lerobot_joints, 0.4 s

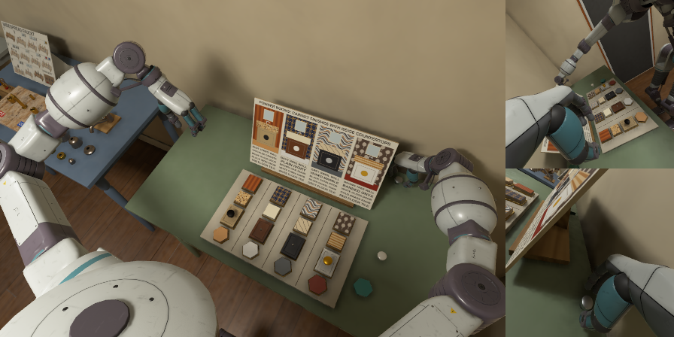R joints 89 34 -87 48 117 -52 -62, 897 -273 40, 0 0 -100, 50 87 0, 46, tips 21 25 153, 34 91 155, 9 92 154. L joints 100 76 -67 105 123 -85 -54, 563 378 407, 0 0 -100, -6 100 0, 46, tips 21 -24 153, 33 -91 155, 9 -91 154. Torso joints 519. Base. Camera 160 -197 1143, 41 35 -84, 49 -86 -13
{"right_j1.pos": 89.2, "right_j2.pos": 34.5, "right_j3.pos": -87.4, "right_j4.pos": 48.1, "right_j5.pos": 117.4, "right_j6.pos": -51.7, "right_j7.pos": -61.9, "right_grip.pos": 39, "right_thumb_x.pos": 21.2, "right_thumb_y.pos": 24.6, "right_thumb_z.pos": 153.0, "right_index_x.pos": 33.8, "right_index_y.pos": 91.0, "right_index_z.pos": 154.8, "right_middle_x.pos": 9.2, "right_middle_y.pos": 91.6, "right_middle_z.pos": 154.5, "left_j1.pos": 99.9, "left_j2.pos": 76.2, "left_j3.pos": -66.8, "left_j4.pos": 105.1, "left_j5.pos": 123.3, "left_j6.pos": -84.7, "left_j7.pos": -54.4, "left_grip.pos": 39, "left_thumb_x.pos": 20.9, "left_thumb_y.pos": -24.4, "left_thumb_z.pos": 153.2, "left_index_x.pos": 33.2, "left_index_y.pos": -91.2, "left_index_z.pos": 154.8, "left_middle_x.pos": 9.2, "left_middle_y.pos": -91.1, "left_middle_z.pos": 154.0, "t1.pos": 519.4, "forward.pos": 0.0, "left.pos": 0.0, "turn_left.pos": 0.0}

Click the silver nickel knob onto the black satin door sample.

{"right_j1.pos": 88.6, "right_j2.pos": 34.1, "right_j3.pos": -87.0, "right_j4.pos": 47.2, "right_j5.pos": 117.4, "right_j6.pos": -51.5, "right_j7.pos": -62.7, "right_grip.pos": 39, "right_thumb_x.pos": 21.0, "right_thumb_y.pos": 24.4, "right_thumb_z.pos": 153.0, "right_index_x.pos": 33.7, "right_index_y.pos": 90.9, "right_index_z.pos": 154.8, "right_middle_x.pos": 9.2, "right_middle_y.pos": 91.2, "right_middle_z.pos": 154.2, "left_j1.pos": 99.9, "left_j2.pos": 76.2, "left_j3.pos": -66.8, "left_j4.pos": 105.1, "left_j5.pos": 123.3, "left_j6.pos": -84.7, "left_j7.pos": -54.4, "left_grip.pos": 39, "left_thumb_x.pos": 21.1, "left_thumb_y.pos": -23.9, "left_thumb_z.pos": 153.1, "left_index_x.pos": 33.2, "left_index_y.pos": -91.8, "left_index_z.pos": 154.8, "left_middle_x.pos": 8.7, "left_middle_y.pos": -91.0, "left_middle_z.pos": 154.0, "t1.pos": 519.4, "forward.pos": -0.1, "left.pos": -0.1, "turn_left.pos": 0.0}
